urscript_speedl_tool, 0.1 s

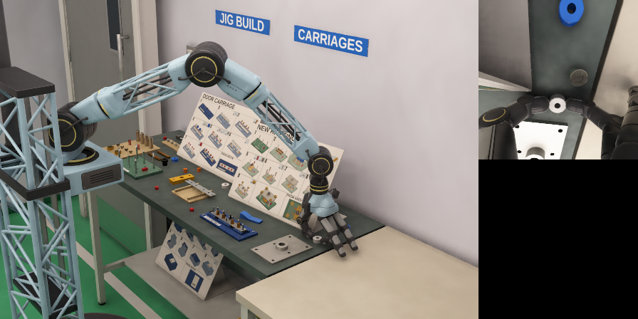R 256 1006 1840, 2 100 -2, 68 -3 -73, 26, tips 0 -27 158, 30 123 158, 0 22 160, -30 123 158. Base. Camera 1011, 0 36 93, 100 0 0

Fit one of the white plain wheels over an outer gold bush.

speedl(in_tool([0.000, 0.000, 0.000, 0.00, 0.00, 0.00]), a=5)
rq_move(238)
set_thumb([0.000, 0.000, 0.000])
set_index([0.000, -0.024, 0.013])
set_middle([0.000, 0.000, 0.000])
set_ring([0.000, -0.019, 0.009])
set_base([0.000, 0.000, 0.00])
